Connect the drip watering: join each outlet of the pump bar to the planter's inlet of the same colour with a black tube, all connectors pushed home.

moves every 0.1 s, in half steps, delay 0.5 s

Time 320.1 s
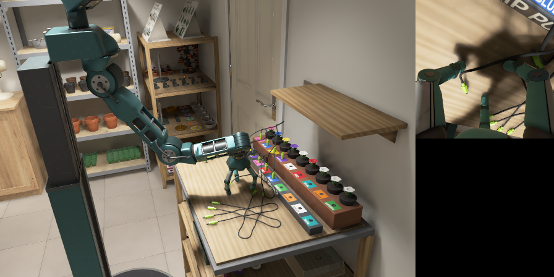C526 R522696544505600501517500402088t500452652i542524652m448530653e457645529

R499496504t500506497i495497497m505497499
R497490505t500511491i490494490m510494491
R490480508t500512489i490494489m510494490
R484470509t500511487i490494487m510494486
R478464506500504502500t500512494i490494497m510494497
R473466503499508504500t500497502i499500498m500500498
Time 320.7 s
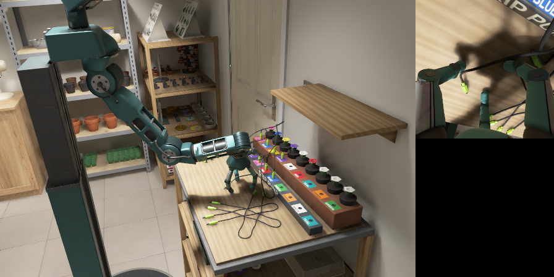C526 R522696544505600502517501402081t500452652i542524652m458524652e457645529

R465476503499514506500t500497501i500500498m501500497
R461486502498520508500t500497499
R467492501499518506500t500502495
R477498502499514504500t500507497i494497497m506497497
R489500502t500515493i482489489m518490489
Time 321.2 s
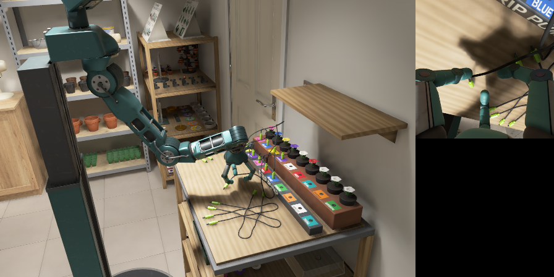C526 R520691546505600501517500401050t500467639i529517639m471517640e455647530

Rt500501500i497499499m502499499
R500500500t500495501i506503503m494503503
hold
hold
Rt500499500
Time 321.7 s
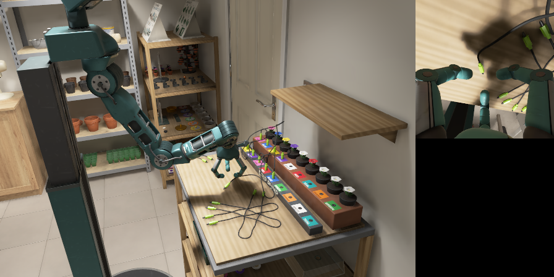C526 R510686546500600500502500400045t500469637i526515636m474515636e448650530

Rt500501500i497498500m503498500
Rt500507500i495497500m505497500
Rt500510500
Rt500506500i495497500m505497500
Rt500503500i496498500m504497500
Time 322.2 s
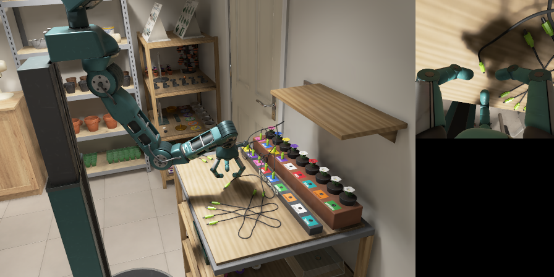C526 R510686547500600500501500400044t500469637i526515636m474515636e448651531

Rt500498499i499499499m501500499
Rt500505497i491495495m508495495
Rt500501500i499499500m501499500
Rt500503499i495497498m505497498
Rt500509495i489493493m512493493
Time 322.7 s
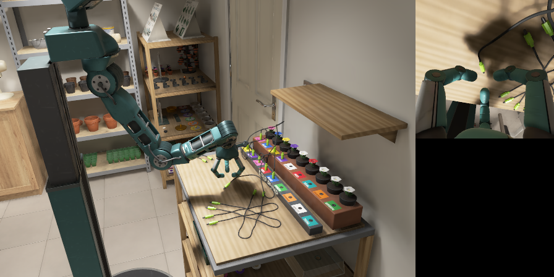C526 R510686547500600500501500400032t500477637i522513637m478513637e448651531

Rt500500501i502501502m498501502
Ri505503503m495503503
hold
hold
hold
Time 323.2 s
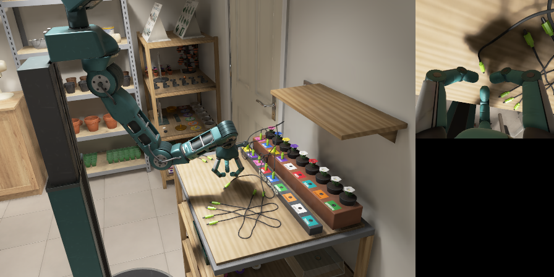C526 R510686547500600500501500400023t500479636i516509635m484510635e448651531

R502506500497494495500
R502512500494484489500
R501520504492472480500
R503524507489464475500
R502524509487458473500
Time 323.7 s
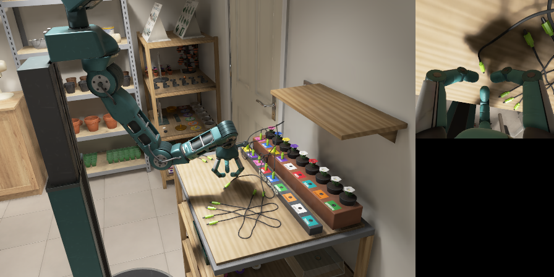C526 R510686547500600500501500400025t500479637i518510636m482510636e448651531

R500522508486456471500
R500520510487458473500
R500516512488460477500
R500516508491472484500
R503520505496484491500
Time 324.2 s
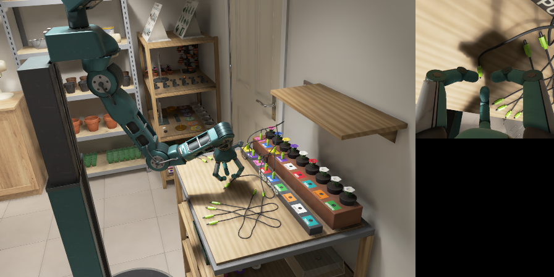C526 R511690547514599495519492402026t500479637i518510636m482511636e444653532

R508520502499492496500
R508518500
R506514499
R504510499
hold
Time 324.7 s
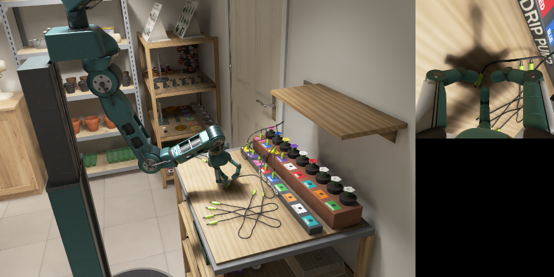C526 R512695550538592494549474417026t500479637i518510636m482511636e435656534

hold
hold
Rt500506500i496498500m504498500
hold
Ri496498500m504498500
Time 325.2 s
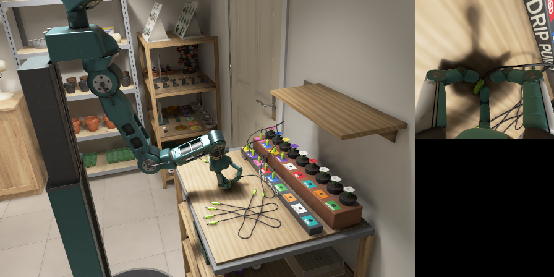C526 R513699550540592494551473419026t500479637i518510636m482511636e435656534

Rt500504500i496498500m504498500
Rt500504500i496498500m504498500
Rt500504500i496498500m504498500
Rt500499500i496498500m505497500
Rt500498499i496498500m500500499
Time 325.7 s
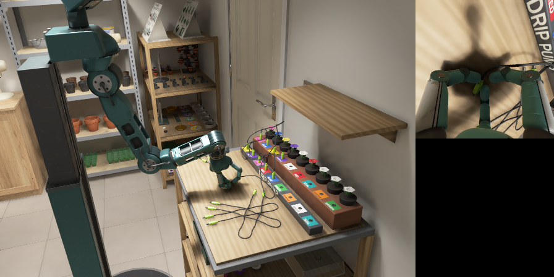C526 R514699550540592494551473419018t500484637i515509636m484509636e435656534

Ri496497500m500500499
Ri496497500
Ri496497500
Rt500502499i498499498m503498498
Rt500505497i496498495m506496496
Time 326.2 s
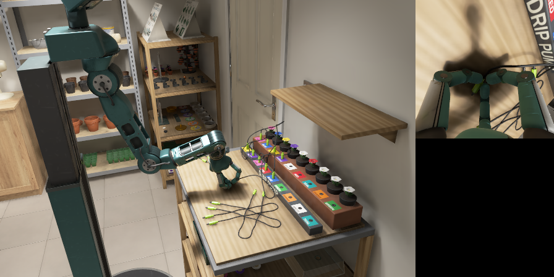C526 R513699550540592494551473419010t500486638i510506637m488507637e435656534

Rt500507497i495497495m508495495
Rt500505498i496498497m506497497
hold
Rt500505497m505497497
Ri495497497
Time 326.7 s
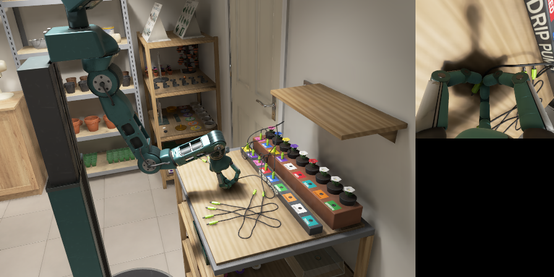C526 R513699550540592494551473419006t500485636i505503636m488507636e435656534

hold
Rt500506497i495497496
Rm506497497
hold
Rt500507496i494497495m506496496
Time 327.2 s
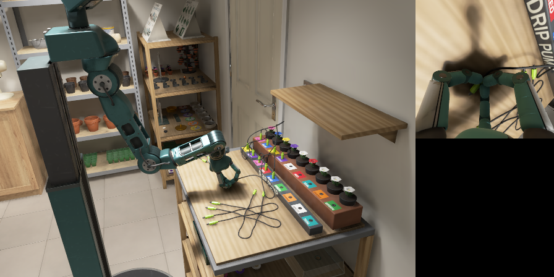C526 R513699550540592494551473419003t500486636i505503635m491505635e435656534

R502498500
R502494500
R500486500i493496495m507496496
R500478500500500498500
R500470500499500496500t500508495i493496494
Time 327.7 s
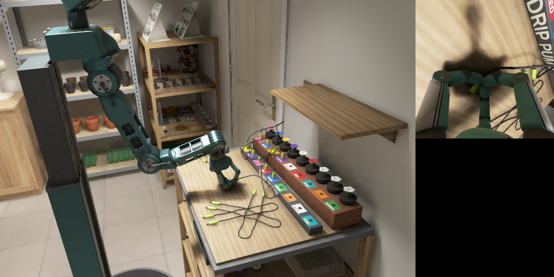C526 R513699550540592494551473419003t500487637i504503636m491505635e435656534

R500464500499500494500m507496495
R498468500501500494500m508496495
R498478500501500496500i492496494
R500490500
R500496500
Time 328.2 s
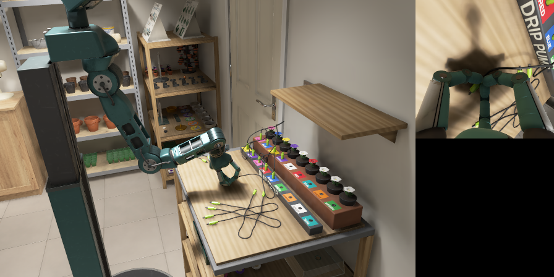C526 R514696550541591495551472419002t500486637i504502636m491505635e436656534

hold
hold
hold
hold
hold
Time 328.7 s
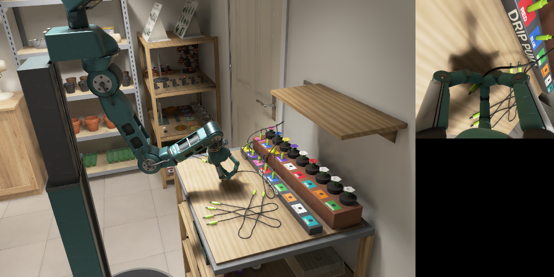C526 R514689550544590495550471419002t500487637i504502636m492505635e435656534

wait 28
R515490499504502493500
R531478496507502485500
R552462494513502474500
R571446492519502465500
R584438488523504458500
R591436486522504453500
R593436486522504451500
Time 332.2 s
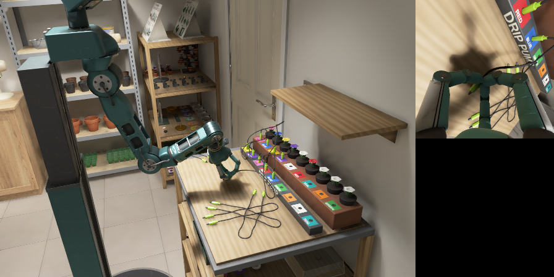C526 R516688550547588496548470418002t500487637i504502636m492505635e436656534

R595438485522506449500
R599448483521508449500
R604454482517510448500
R606468483512516449500
R608484481509520455500
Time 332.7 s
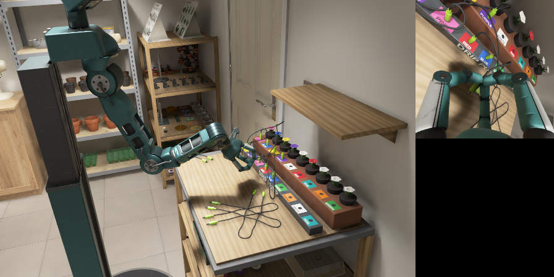C526 R538672547575565508535471411002t500487637i504502636m492505635e439655530

R600502481501524465500
R587516483495526474500
R559522490493522484500
R534518495493514494500
R515510499496508499500
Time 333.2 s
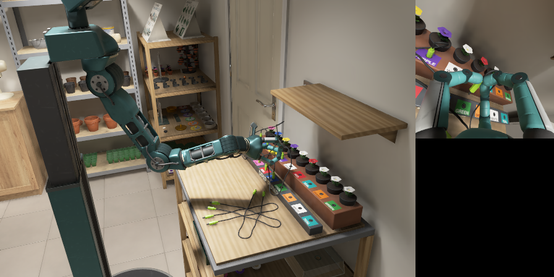C526 R566659542597523506512475404002t500487637i504502636m492505635e446651528

R504504501498502500500
hold
hold
hold
hold
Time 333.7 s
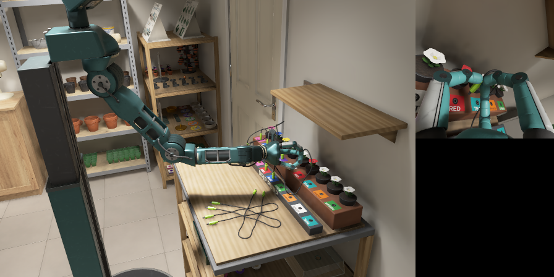C526 R584661538599506488491471405002t500486637i504502636m492505635e459643530

R500498502
Re498512500
Re496524499
Re496532499
Re498530500
R500500500e498526500
Re498516500
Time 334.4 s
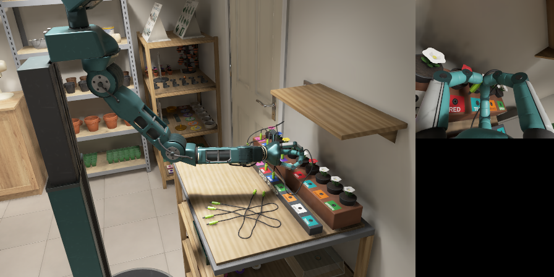C526 R584661538599506487490470405002t500486637i504502636m492505635e460643530

hold
hold
hold
hold
R500508500
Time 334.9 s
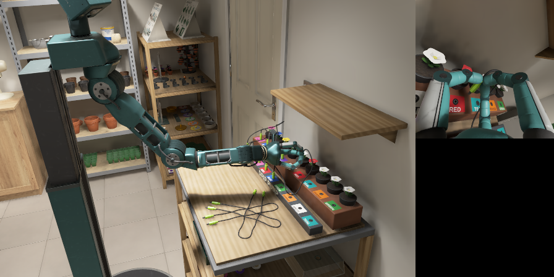C526 R584662538599506487490470405002t500486637i504502636m492505635e459650530

R500514500
R500522500
R500526500502500500500
R500524500
R500516500
R500508500
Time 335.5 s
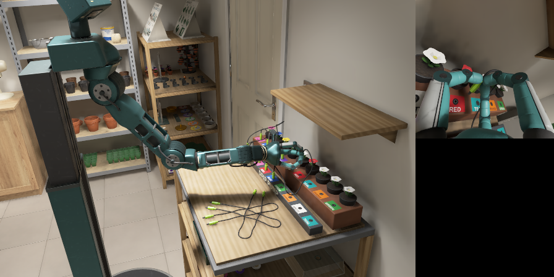C526 R584662538599506487490470405002t500487637i504502636m492505635e459651530

hold
hold
hold
R500506502
R500512502498500500500
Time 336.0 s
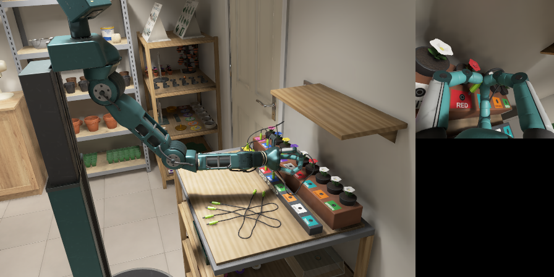C526 R584668538599506487490471405002t500487637i504502636m492505635e460650530

R499518504496498499500
R502520502
R504518499498500500500
R507514495
R505512495
R503510495
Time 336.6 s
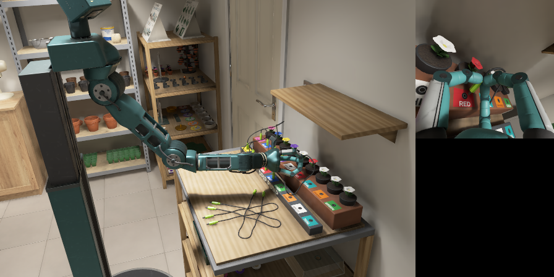C526 R584670538599506488490470405002t500487637i504502636m492505635e460650530

R501510496
R500510498
hold
hold
R498508500501500504500
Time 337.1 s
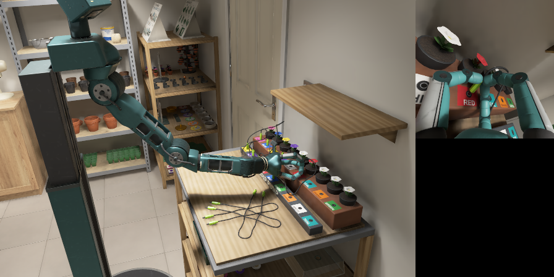C526 R585674538599505488490468406002t500486637i504502636m492505635e462648530

R496508501504500511500
R494506501507500518500
R492506498507502524500
R491506496510502531500t500509494
R489506496511504535500
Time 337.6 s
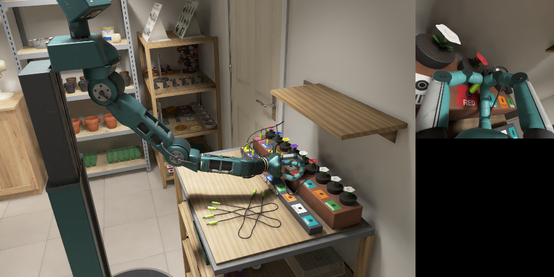C526 R586674538599505488490469406002t500486637i504502636m492505635e463647530

R491508496513504537500
R495510497512506539500m508495494
R496510497513506537500t500510493
R496512499512504533500
R494514499505502524500
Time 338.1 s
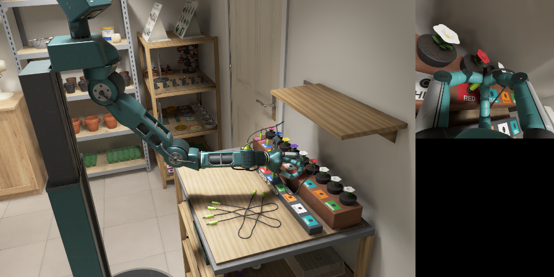C526 R585674537597522488494473404002t500486638i504502636m492505636e462648530

R494516499502500513500i492495494
R494518499501500506500
hold
hold
R496524499t500512491i490494492m510494493
